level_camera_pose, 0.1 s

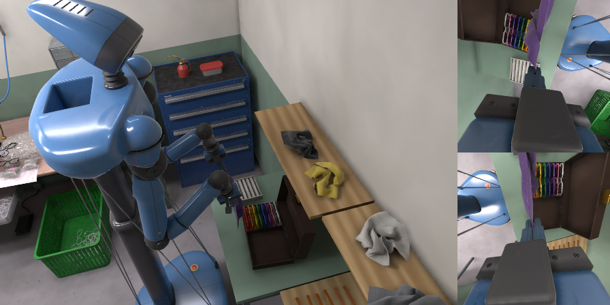R -84 1130 966, 17 94 29, 94 -24 23, 5. L -134 1128 1167, 27 95 -16, -94 24 -23, 2. Base. Camera 1463, -6 66 75, 100 9 0
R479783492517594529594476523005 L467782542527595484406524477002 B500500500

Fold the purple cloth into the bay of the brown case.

R479781492518594529595476520000 L467782542528595483406523474000
